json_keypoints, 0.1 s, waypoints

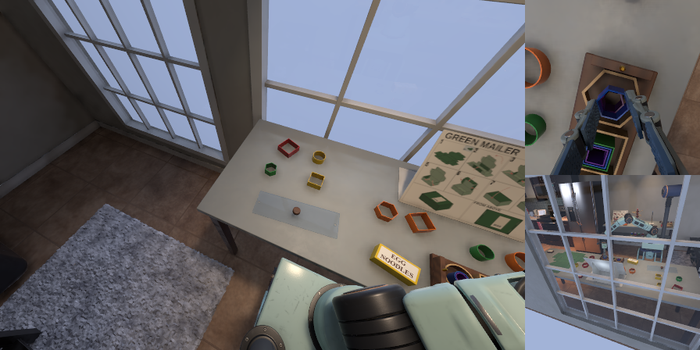R 305 -562 77, 4 -5 -100, -87 -49 -1, 40. Base. Camera -14 165 710, 52 24 -82, 41 -91 0
{"arm": {"points": [300.5, -556.5, 197.0, 331.3, -547.3, 77.5, 278.7, -577.2, 77.0]}, "base": [0.0, 0.0, 0.000]}

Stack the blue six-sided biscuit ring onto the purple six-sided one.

{"arm": {"points": [300.0, -555.0, 180.6, 327.1, -549.6, 61.1, 282.8, -574.3, 60.7]}}
